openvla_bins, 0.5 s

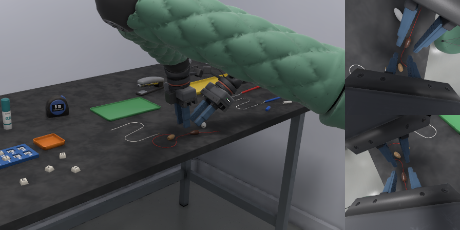R 73 13 1404, -68 73 0, -38 -35 85, 31. L 34 20 1389, 11 89 44, 52 33 -79, 25. Camera 573, 4 -93 -36

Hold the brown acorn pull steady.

126 148 134 128 126 127 72 126 151 135 128 128 127 48
